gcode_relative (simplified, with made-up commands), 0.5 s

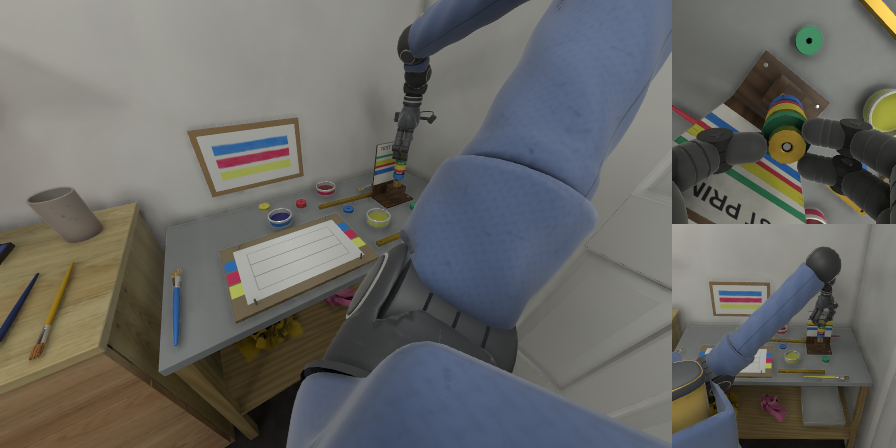R 247 -941 188, 1 0 -100, -3 100 0, 24, tips 0 -25 158, 15 23 160, -15 22 159. Base. Head -63 37. Camera 90 -85 505, 36 -71 -61, -89 -46 0

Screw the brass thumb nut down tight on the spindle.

G91 G1 X0.2 Y-0.1 Z0.1 A0.1 B0.1 C-6.6 S4.5
M100 (thumb) 0.0 8.0 -2.4
M100 (index) 0.0 -6.4 -1.6
M100 (middle) 0.0 -6.2 -1.9
